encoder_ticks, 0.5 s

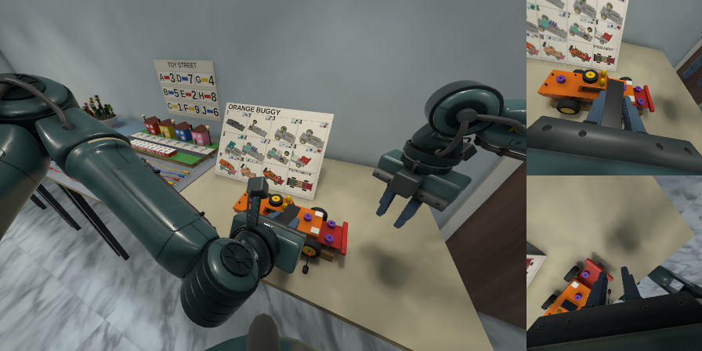R joints 109 65 -90 122 -74 100 118, 362 -258 163, 1 0 -100, -86 -52 -1, 25. L joints 111 14 -108 141 -149 83 112, 363 -47 147, 77 -43 -47, -49 -87 0, 29. Torso joints 266. Base. Head 0 35. Camera 117 0 431, 82 0 -57, 0 -100 0
3290,2785,1028,3438,1208,3186,3388,25,3306,2203,819,3652,349,2989,3328,29,266,0,0,2048,2049,2445

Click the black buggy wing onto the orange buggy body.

3290,2786,1028,3438,1208,3186,3387,25,3306,2202,819,3651,350,2989,3328,19,266,25,60,2080,2050,2446
